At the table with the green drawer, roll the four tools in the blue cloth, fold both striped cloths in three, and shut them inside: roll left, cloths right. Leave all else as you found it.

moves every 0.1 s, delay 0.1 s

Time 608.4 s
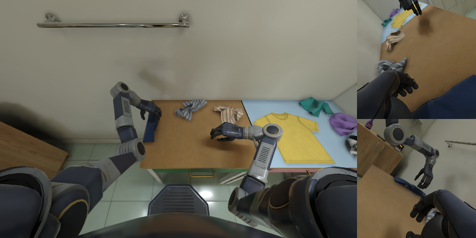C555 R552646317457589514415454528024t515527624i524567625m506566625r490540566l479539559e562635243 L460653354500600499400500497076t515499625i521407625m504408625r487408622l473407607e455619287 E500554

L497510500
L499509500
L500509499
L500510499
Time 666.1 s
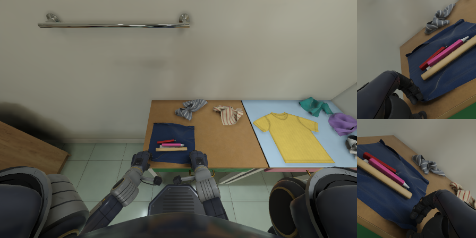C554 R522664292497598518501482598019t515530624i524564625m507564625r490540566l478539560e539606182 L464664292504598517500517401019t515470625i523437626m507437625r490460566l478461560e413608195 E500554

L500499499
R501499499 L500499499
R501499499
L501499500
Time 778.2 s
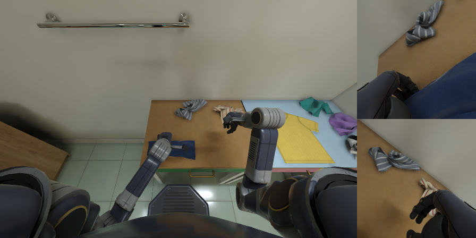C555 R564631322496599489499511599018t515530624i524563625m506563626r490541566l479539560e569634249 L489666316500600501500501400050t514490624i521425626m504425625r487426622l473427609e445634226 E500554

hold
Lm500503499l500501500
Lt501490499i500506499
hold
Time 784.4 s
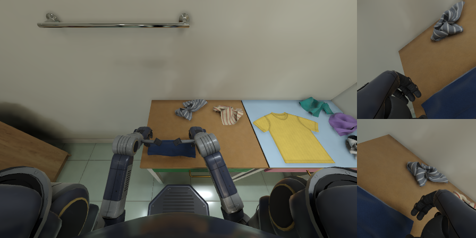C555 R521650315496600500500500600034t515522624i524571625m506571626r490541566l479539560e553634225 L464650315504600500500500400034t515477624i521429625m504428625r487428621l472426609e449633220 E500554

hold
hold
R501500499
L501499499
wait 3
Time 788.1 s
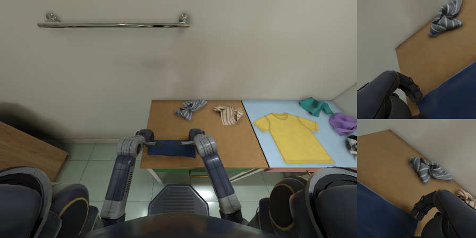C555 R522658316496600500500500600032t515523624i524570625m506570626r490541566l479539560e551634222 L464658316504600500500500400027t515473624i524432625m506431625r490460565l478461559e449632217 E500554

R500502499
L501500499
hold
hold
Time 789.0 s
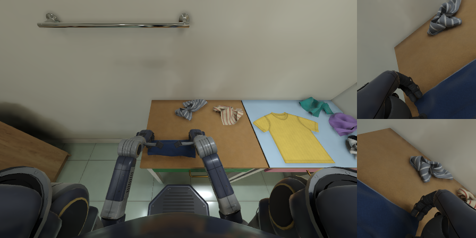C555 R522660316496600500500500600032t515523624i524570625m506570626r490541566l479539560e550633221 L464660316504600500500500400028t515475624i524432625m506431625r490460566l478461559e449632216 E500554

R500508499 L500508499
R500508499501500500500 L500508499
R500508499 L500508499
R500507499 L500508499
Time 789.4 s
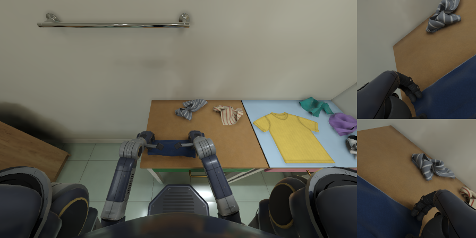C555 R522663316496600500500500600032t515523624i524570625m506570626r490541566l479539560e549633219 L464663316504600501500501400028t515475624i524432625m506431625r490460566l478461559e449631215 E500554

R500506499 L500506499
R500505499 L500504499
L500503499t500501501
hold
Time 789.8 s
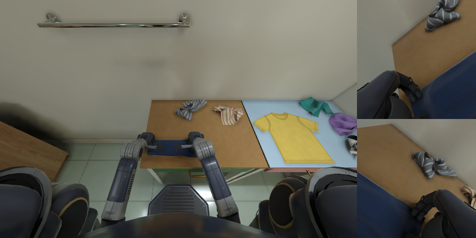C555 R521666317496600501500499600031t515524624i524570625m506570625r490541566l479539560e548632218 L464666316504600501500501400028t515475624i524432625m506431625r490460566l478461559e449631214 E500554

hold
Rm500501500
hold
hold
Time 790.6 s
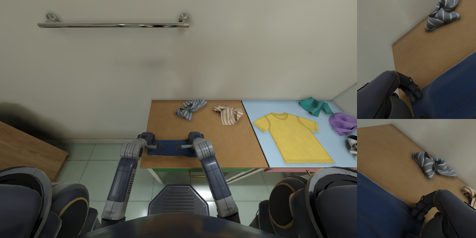C554 R521666317496600501500499600031t515524624i524570625m506570625r490541566l479539560e548632218 L464666316504600501500501400028t515475624i524432625m506431625r490460566l478461559e449631215 E500554

Ri500495500m500495500 Lt500495500i500504500m500505500
Rt500504500i500495500m500495500 Lt500495500i500504500m500505500
Rt500504500i500495500m500495500 Lt500495500i500504500m500505500
Rt500504500i500495500m500495500 Lt500494500i500504500m500506500
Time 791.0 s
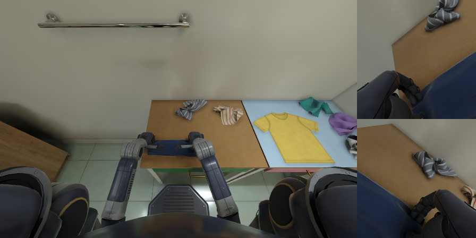C554 R521666317496600501500499600022t515527624i524564625m506564625r490541566l479539560e548632218 L464666316504600501500501400020t515471625i524437625m506437626r490460566l478461559e449631215 E500554

Rt500504500i500495500m500495500 Lt500494500i500504500m500506500
Rt500504500i500495500m500495500 Lt500494499i500504500m500506499
Rt499505500i500494500m500495500 Lt500493499i500505500m500506499
Rt499505500i500494500m500495500 Lt500494500i500505500m500505500
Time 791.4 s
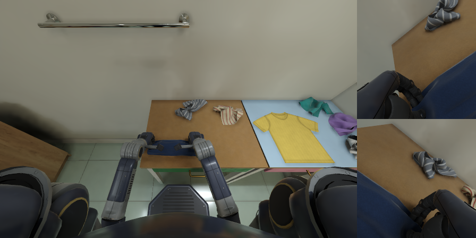C554 R521666317496600501500499600012t516531625i524558626m506558625r490541566l479539560e548632218 L464666316504600501500501400008t515466625i524442625m506444625r490460566l478461559e449631215 E500554

Rt500506500i500494500m500495500 Lt500495500i500505500m500505500
Rt500506500i500493499m500495500 Lt500500499i500505500m500506500
Rt500507499i500493498m500495500 Lt500500499i500506499m500506499
Rt500503499m500494499 Li500506499m499502499
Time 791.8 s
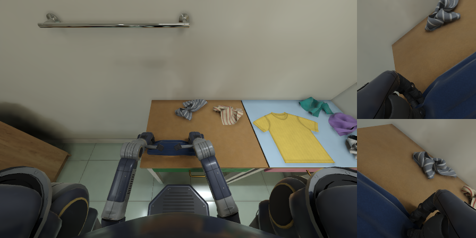C554 R521666317496600501500499600003t515534625i524552626m506553626r490541566l479539560e548632218 L464666317504600502500502400002t515464625i524446626m507448626r490460566l478461559e449631215 E500554

Rt500508498i499497499m500498499 Lt500494499i499502500m499502499
Rt500512497i498496499m499497498r500500498l500501498 Lt500489498i498503499m499504498r500500498l501500499
Rt500516495i497494498m499496497r500500497l501500497 Lt501486496i498504498m499506497r500500497l501500497
Rm499495497l501501497 Lt501486496i499505498m500507497
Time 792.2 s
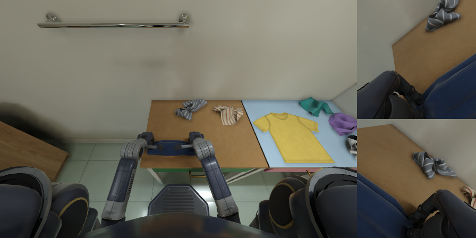C554 R521666317496600501500499600001t516534625i525549625m507551626r490541566l479539560e548632218 L464666317504600502500502400001t515465625i524449626m506450626r490460566l478461559e449631215 E500554

Rr500500497l501501497 Lr500500497l501500497
Rr500500497 Lr500500497
Rl500500498 Li498506498l500500498
Rr499500497l500500498 Lm498507497r500500497l500500498
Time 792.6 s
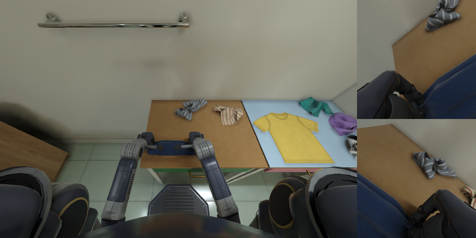C554 R521666317496600501500499600000t515535625i524549625m506551625r491541561l479540555e548632218 L464666317504600502500502400000t516464625i524449626m507450626r490460562l479461556e449631215 E500554

Rl500500498 Lt500486496l500500498
Rr500501497l500501498 Lr500499497l500499498
Rl500501498 Ll500499498
Rr500501498
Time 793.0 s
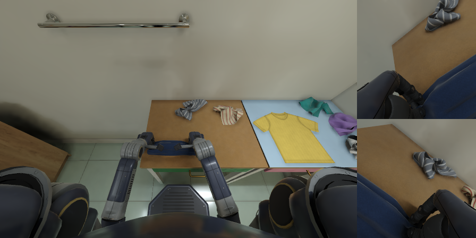C554 R521666317496600501500499600000t515535625i524549625m506551625r490541558l479541553e548632218 L464666317504600502500502400000t515464625i524449626m506450626r490460558l479460553e449631215 E500554

Rr499501499l500501499 Lr500499499l500499499
Rr499501499l500501499 Ll500499499
Rr500501499 Lr499499499
Rr500501499 Lr499499499
Lr500499499
Lr500498499
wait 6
R501501500 L500503499
R501499500 L500501499
R501496500 L500498499
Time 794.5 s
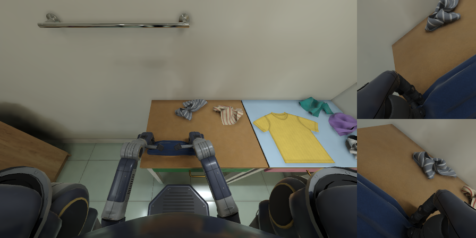C554 R521666317496600501500499600000t515535625i524549625m506551625r490543556l478542551e548632218 L464665317504600502500502400000t515464625i524449626m506450626r490457556l478459551e449631215 E500554

R500494500 L500495499
R500492499 L500492499
R500491499 L501491499
R500492499 L501492499
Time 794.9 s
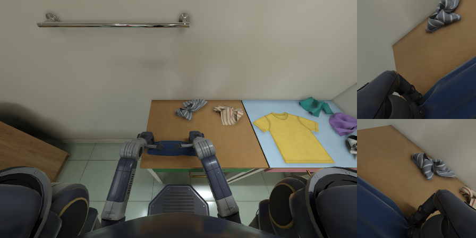C555 R521664316496600500500500600000t515535625i524549625m506551625r490543556l478542551e549633218 L464664316504600501500501400000t516463625i524449626m506450626r490457556l478459551e449631215 E500554

R500492499 L501492500
R500492499 L501491500
R499492500 L500491499
R499492499 L500492499
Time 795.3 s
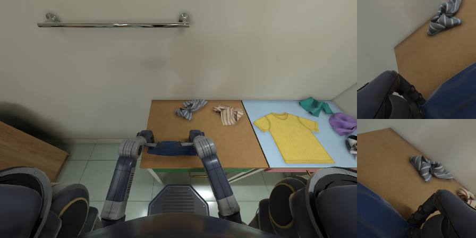C555 R521660316496600501500499600000t515535625i524548625m506551625r490543556l478542551e550633220 L464660316504600501500501400000t516463625i524449626m506450626r490457556l478459551e449632216 E500554

R500492499 L500492500
R500494499 L501494499
R500495499 L501496499
hold
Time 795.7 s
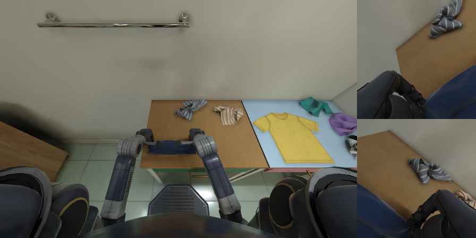C555 R521657316496600501500499600000t515535625i524549625m506551625r490543556l478542551e551634222 L464657316504600501500501400000t516463625i524449626m506450626r490457556l478459551e449632217 E500554

hold
hold
hold
hold
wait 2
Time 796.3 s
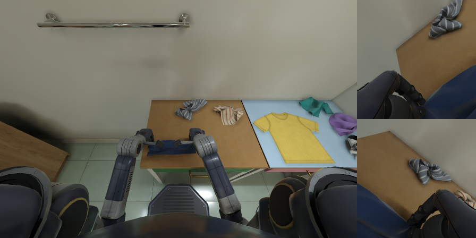C555 R521656316496600501500499600000t515535625i524549625m506551625r490543556l478542551e551634222 L464657316504600501500501400000t516463625i524449626m506450626r490457556l478459551e449632218 E500554

L500499499
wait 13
R500498500 L500498500
R500496501 L500496501501500500500
R501493502501500500500 L500493502
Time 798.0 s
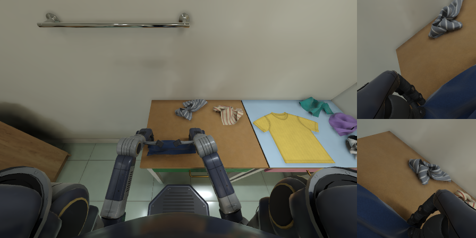C555 R521656317496600500500500600000t515535625i524549625m506551625r490543556l478542551e551634223 L464656317504600501500501400000t516463625i524449626m506450626r490457556l478459551e449633218 E500554

R501491502 L500491502501500500500
R500491502501500500500 L500490502
R500491503 L500490502501500500500
R500490503501500500500 L500490503
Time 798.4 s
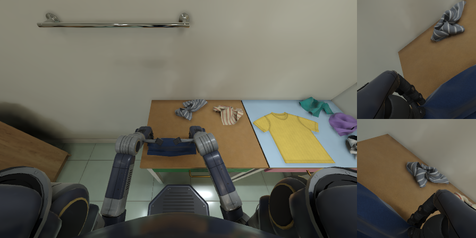C555 R521653318496600502500498600000t515535625i524549625m506551625r490543556l478542551e553635226 L464653318504600502500502400000t516463625i524449626m506450626r490457556l478459551e449633220 E500554

R500490502501500500500 L500491503
R500491502501500500500 L500491503501500500500
R500491503501500500500 L500490502
R500491503 L500490502501500500500
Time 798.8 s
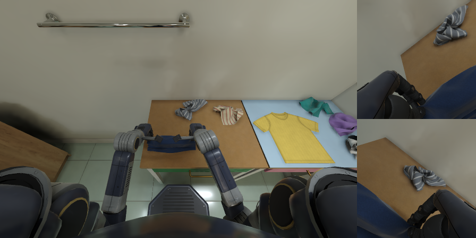C555 R521648320496600503500497600000t515535625i524549625m506551625r490543556l478542551e555635230 L464648320504600504500504400000t516463625i524449626m506450626r490457556l478459551e449634223 E500554

R500491503501500500500 L500490503
R500490503 L500491503501500501500
R501491502501500500500 L500491503
R501493501 L501492502501500500500
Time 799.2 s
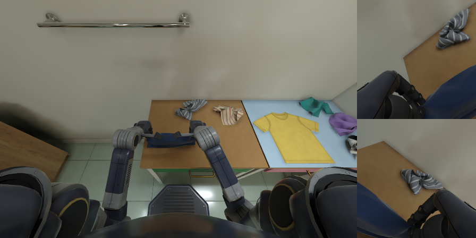C555 R521644321496600505500495600000t515535625i524549625m506551625r490543556l478542551e558636236 L464644321503600505500505400000t516463625i524449626m506450626r490457556l478459551e449635227 E500554

R500495501 L500495501
L500497499
hold
hold
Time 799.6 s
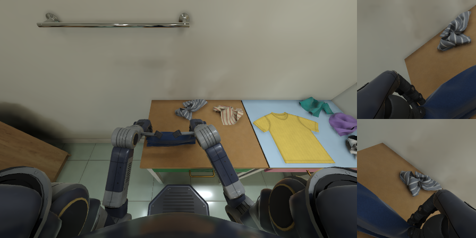C555 R521643322496600505500495600000t515535625i524549625m506551625r490543556l478542551e559636238 L464643322503600506500506400000t516463625i524449626m506450626r490457556l478459551e449635229 E500554

hold
hold
hold
hold
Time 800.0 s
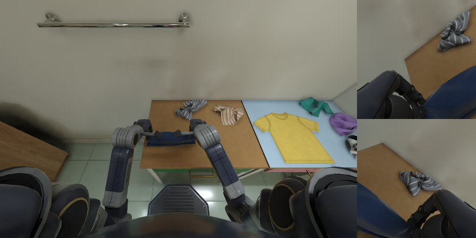C555 R521643322496600505500495600000t515535625i524549625m506551625r490543556l478542551e559636238 L464643322503600506500506400000t516463625i524449626m506450626r490457556l478459551e449635229 E500554

hold
hold
hold
hold
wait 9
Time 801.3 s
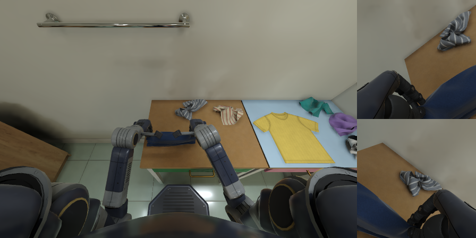C555 R521643322496600505500495600000t515535625i524549625m506551625r490543556l478542551e559636238 L464643322503600506500506400000t516463625i524449626m506450626r490457556l478459551e449635229 E500554

hold
hold
hold
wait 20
R500500502502500500500 L500501502501500500500
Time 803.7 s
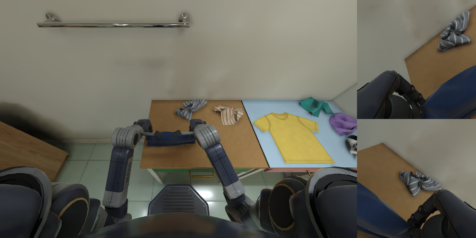C555 R521643322496600505500495600000t515535625i524549625m506551625r490543556l478542551e559636238 L464643322503600506500506400000t516463625i524449626m506450626r490457556l478459551e449635229 E500554

R500502505503500500500 L499503505503500500500
R499504507504500500500 L498504509504499500500
R498505510506500500500 L498505511505499500500
R499505511506500500500 L499505511506500500500
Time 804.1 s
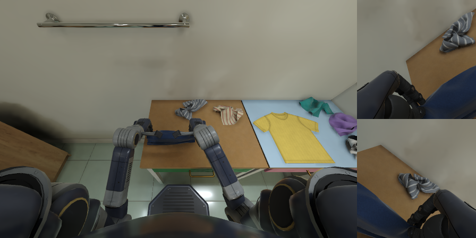C555 R520644325496599510500490599000t515535625i524549625m506551625r490543556l478542551e558636237 L464644325503599510501510401000t516463625i524449626m506450626r490457556l478459551e449635228 E500554

R499505509506500500500 L499505510506500500500
R499507503505501500500 L499507505505500500500
R499509496504501500500 L498508499505500500500
R500508490503500500500 L499508493504500500500
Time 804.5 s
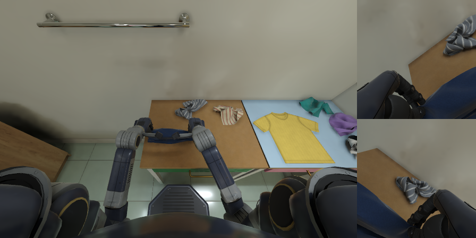C555 R520647328497598518501482598000t515535625i524549625m506551625r490543556l478542551e556635232 L463647329504598518500518402000t516463625i524449626m506450626r490457556l478459551e449634225 E500554

R500507487e483494471 L499507489
R500505487e485493475 L500506487
R499504487e490494479 L500505486
R500505486 L500505485499500500500
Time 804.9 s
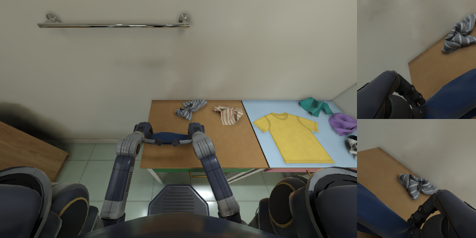C555 R520651324497598520500480598000t515535625i524549625m506551625r490543556l478542551e550633221 L463651325504598520500520402000t516463625i524449626m506450626r490457556l478459551e449632217 E500554

R500505485499500500500 L500504485
R500504486 L500504485499500500500
R500504487499500500500 L500504486499500500500
R500503489 L500503488499500500500
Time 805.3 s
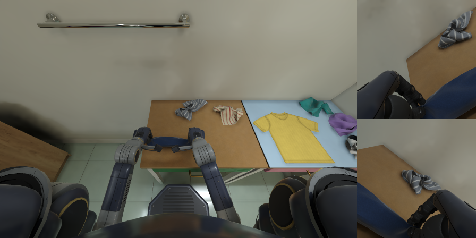C555 R520653318497598518500482598000t515535625i524549625m506551625r490543556l478542551e546630212 L463653319504598519500519402000t516463625i524449626m506450626r490457556l478459551e449630210 E500554

R500502492499500500500 L500502491
R501501495
L500500499
hold
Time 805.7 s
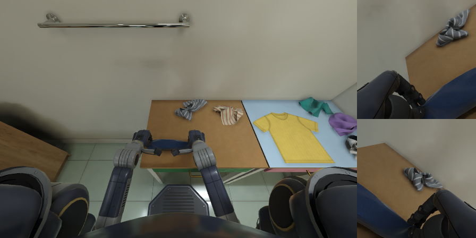C554 R520654315497598517500483598000t515535625i524549625m506551625r490543556l478542551e545628208 L463654316504598518500518402000t516463625i524449626m506450626r490457556l478459551e448628206 E500554

hold
hold
hold
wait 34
R500501498 L500501498499500500500
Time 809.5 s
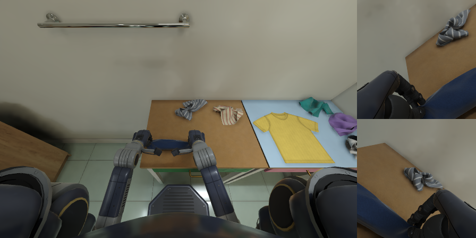C555 R520654315497598517500483599000t515535625i524549625m506551625r490543556l478542551e545628208 L463654316504598518500518402000t516463625i524449626m506450626r490457556l478459551e448628206 E500554

R500503496499500500500 L500502496
R500504494498500500500 L500504494498500500500
R500505493497500500500 L500505492498500500500
R500506492497500500500 L500506492498500500500
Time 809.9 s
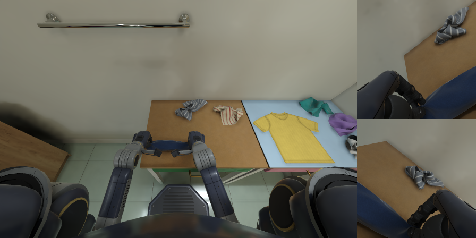C555 R520655314497599516500484599000t515535625i524549625m506551625r490543556l478542551e545628207 L463655314504599516500516401000t516463625i524449626m506450626r490457556l478459551e448627205 E500554

R500506492498500500500 L500505492497500500500
R501505493498500500500 L500505492497500500500
R501506493497500500500 L500506492498500500500
R500506493497499500500 L500506492497500500500
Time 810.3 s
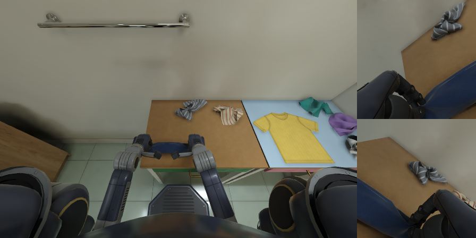C555 R520658310497599511500489599000t515535625i524549625m506551625r490543556l478542551e544627205 L462658311504599512500512401000t516463625i524449626m506450626r490457556l478459551e448626203 E500554

R500506493497499500500 L500506493497500500500
R500507494497500500500 L500507494497500500500
R500508495496500500500 L500508495496500500500
R501506497497500500500 L500506496497501500500
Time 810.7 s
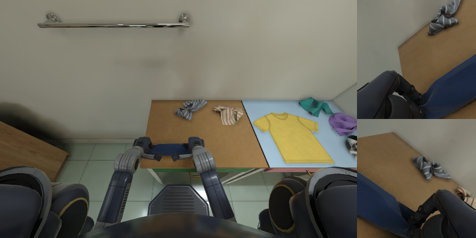C555 R519661307497600506500494600000t515535625i524549625m506551625r490543556l478542551e544626204 L462661308504600507500507400000t516463625i524449626m506450626r490457556l478459551e448625202 E500554

R501504498498500500500 L500504497498501500500
hold
hold
L501500500
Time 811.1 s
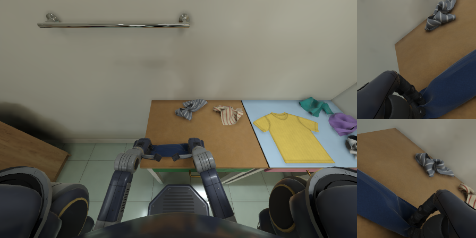C555 R520663306496600503500497600000t515535625i524549625m506551625r490543556l478542551e544626205 L462663306504600504500504400000t516463625i524449626m506450626r490457556l478459551e448626202 E500554

hold
hold
hold
Rt501510497i499498499m500498498r500500501l501499501 Lt500491497i499502499m500503498r500501502l500500501
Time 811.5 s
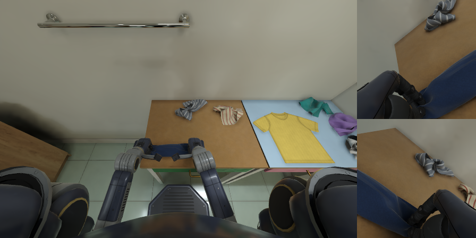C555 R520663306496600503500497600000t515535625i524548625m506551625r490543556l478542551e544626205 L462663307504600504500504400000t516463625i524449626m506450626r490457556l478459551e448626202 E500554

Rt500501499i501509502m500508500r500497503l501497503 Lt500501499i500491501m501493499r500500504l500501503
Rt500493499i500512500m500515500r500498506l501498507 Lt499509499i500490499m500484499r500502507l501502507
Rt500491499i501518501m500515500r500499508l500499504 Lt499512500i500485500m500484500r500502505
Rt500491500i500516500r500500506l500499503 Li500489499m500489500r500501503
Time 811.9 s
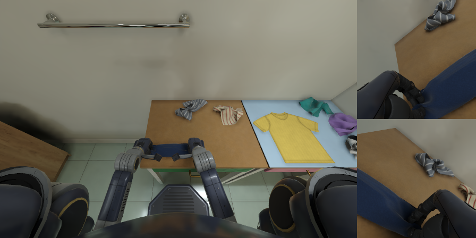C555 R520663306496600503500497600011t515533624i523556626m506561625r490540561l479540556e544626205 L462663307504600504500504400011t515467624i524441625m506439625r490458561l478460556e448626202 E500554

Ri500509499r500500504l500500502 Lr500500502l500500502
Li500498500r500500502
Rl500500502 Lr500500502
hold
Lr500501501
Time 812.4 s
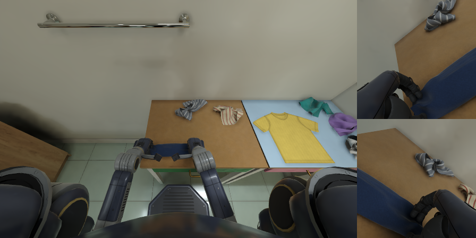C555 R520663306496600503500497600027t515526624i524568625m506568625r490540566l478539559e544626205 L462663307504600504500504400027t515474625i524432625m506432625r490459565l478461559e448626202 E500554

Lr500501501
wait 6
R501495499 L500495499
R501489499499500500500 L499490499499500500500
R502482501498500500500 L499484500498500500500
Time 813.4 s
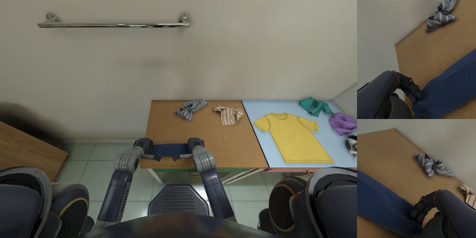C555 R520662306497600503500497600027t515526624i524568625m506568625r490540566l478539559e544626205 L462662307504600504500504400027t515474625i524432626m506432625r490460566l478461559e448626202 E500554

R504477502497500500500 L499479501497500500500
R508476504497500500500 L499477503497500500500
R511477506497500500500 L499477505497500500500
R513478507497500501500 L499477507497500500500
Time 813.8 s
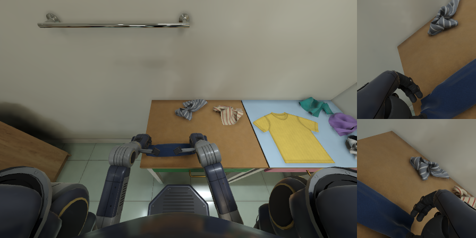C554 R522653307497600500500500600027t515526624i524568625m506568625r490540566l478539559e546630212 L462654307504600501500501400027t515474625i524432626m506432625r490460566l478461559e449629208 E500554

R515479508496500500500 L499478508497500500500
R515479508496500500500 L499478508496500500500
R515479508497500500500 L499478509496500500500
R515479508497499500500 L499478509497500500500
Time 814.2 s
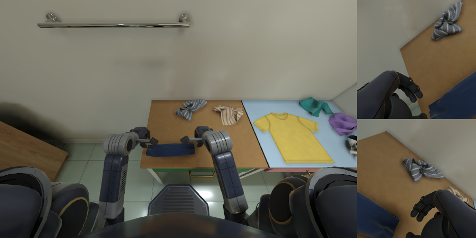C555 R529642311496600494500506600027t515526624i524568625m506568625r490540566l478539559e552635227 L461643311504600495500495400027t515474625i524432626m506432625r490460566l478461559e449634222 E500554

R514480507497499500500 L499479508497500501500
R511484505497500500500 L500483506497500500500
R508489503 L500488503
R504494501 L499494501499500500500
